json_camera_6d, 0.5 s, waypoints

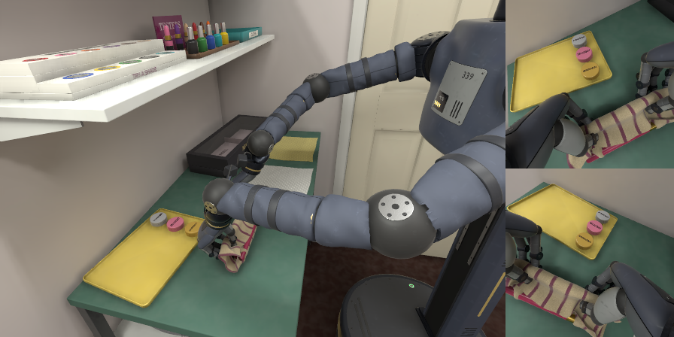R -30 138 804, 24 96 13, -89 17 42, 4, tips 17 35 124, 21 51 126, 4 57 123, -13 56 121, -28 51 110. L -62 197 709, 46 66 59, 87 -22 -44, 0, tips 14 -36 123, 20 -50 125, 4 -52 124, -13 -47 122, -28 -49 110. Base. Camera 1021, -6 -86 -50
{"right": {"position": [-0.030, 0.138, 0.804], "rotation": [-0.378, 0.221, -0.899, -0.894, 0.166, 0.416], "gripper": 0.004, "thumb": [0.017, 0.035, 0.124], "index": [0.021, 0.051, 0.126], "middle": [0.004, 0.057, 0.123], "ring": [-0.013, 0.056, 0.121], "little": [-0.028, 0.051, 0.110]}, "left": {"position": [-0.062, 0.197, 0.709], "rotation": [0.161, -0.714, 0.681, 0.871, -0.222, -0.438], "gripper": 0.000, "thumb": [0.014, -0.036, 0.123], "index": [0.020, -0.050, 0.125], "middle": [0.004, -0.052, 0.124], "ring": [-0.013, -0.047, 0.122], "little": [-0.028, -0.049, 0.110]}, "base": [0.000, 0.000, 0.000]}

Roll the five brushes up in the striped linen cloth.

{"right": {"position": [-0.019, 0.145, 0.804], "rotation": [-0.368, 0.219, -0.904, -0.903, 0.148, 0.403], "gripper": 0.000, "thumb": [0.017, 0.049, 0.119], "index": [0.020, 0.039, 0.121], "middle": [0.004, 0.057, 0.124], "ring": [-0.013, 0.055, 0.120], "little": [-0.028, 0.051, 0.110]}, "left": {"position": [-0.051, 0.205, 0.709], "rotation": [0.167, -0.717, 0.677, 0.881, -0.200, -0.429], "gripper": 0.000, "thumb": [0.017, -0.052, 0.118], "index": [0.020, -0.039, 0.121], "middle": [0.004, -0.051, 0.123], "ring": [-0.013, -0.048, 0.121], "little": [-0.027, -0.049, 0.110]}, "base": [0.000, 0.000, 0.000]}
